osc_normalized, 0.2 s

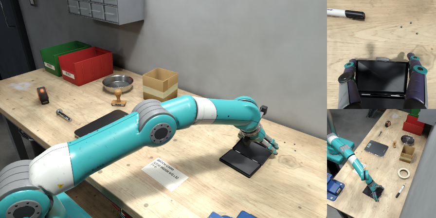R 688 -255 28, 62 -6 -78, -3 -100 5, 106, tips 0 -60 123, 10 59 124, -10 63 123. Camera -41 -447 560, 67 55 -51, 64 -77 1

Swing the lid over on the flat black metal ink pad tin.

[-0.038, 0.003, 0.089, -0.002, 0.060, -0.001, -0.95, 0.000, 0.000, 0.000, 0.000, 0.000, 0.000, 0.000, -0.006, 0.003]
